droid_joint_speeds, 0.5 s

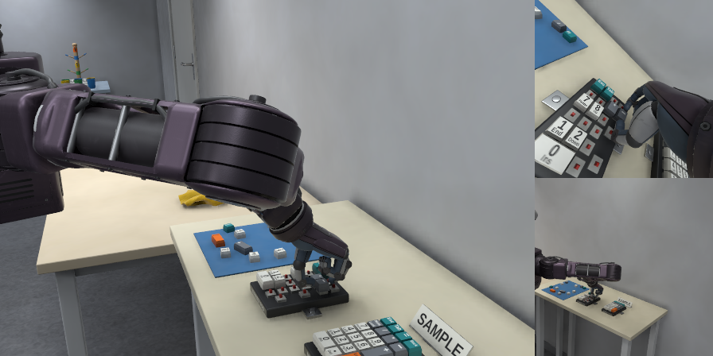R joints 93 68 -120 128 34 -65 94, 437 -252 25, -2 1 -100, 97 -25 -2, 12, tips 15 22 90, 14 56 92, 5 38 52, -9 36 47, -19 35 43. Torso joints 668. Base. Camera -20 -859 428, 50 82 -29, 85 -53 -4

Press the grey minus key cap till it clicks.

[-0.02, 0.03, 0.00, 0.03, 0.10, -0.01, -0.05, 0.86, 0.000, 0.000, 0.000, 0.001, 0.000, -0.002, 0.000, -0.002, 0.017, 0.000, -0.002, 0.009, -0.001, -0.001, 0.009, 0.000, 0.000, 0.000, 0.000]
